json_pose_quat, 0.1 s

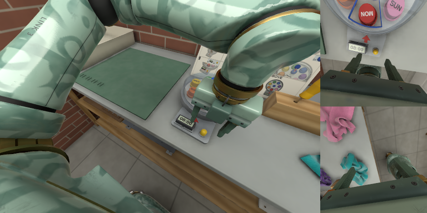R 360 -524 218, 0 0 -100, -100 -1 0, 110. L 432 11 75, 0 1 -100, -5 -100 -1, 66. Base. Head 32 50. Camera 238 40 330, 54 34 -77, 53 -85 0
{"right": {"position": [0.360, -0.524, 0.218], "rotation": [0.002, -0.709, 0.705, 0.001], "gripper": 0.110}, "left": {"position": [0.432, 0.011, 0.075], "rotation": [0.004, -1.000, 0.027, -0.001], "gripper": 0.066}, "base": [0.000, 0.000, 0.000], "head": [0.556, 0.874]}

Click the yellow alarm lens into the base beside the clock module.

{"right": {"position": [0.359, -0.524, 0.218]}, "left": {"position": [0.412, 0.020, 0.113], "gripper": 0.106}}
